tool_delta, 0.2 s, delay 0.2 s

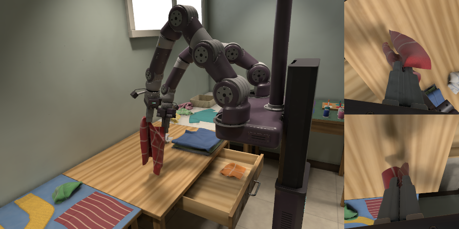R -71 480 1147, -14 94 -30, 90 0 -44, 5. L -137 368 1040, -22 97 12, -29 -18 94, 2. Base. Camera 1485, -2 32 95, 100 7 0

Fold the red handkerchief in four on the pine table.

R510500480501521503495 L503501514509497476503 B500500500
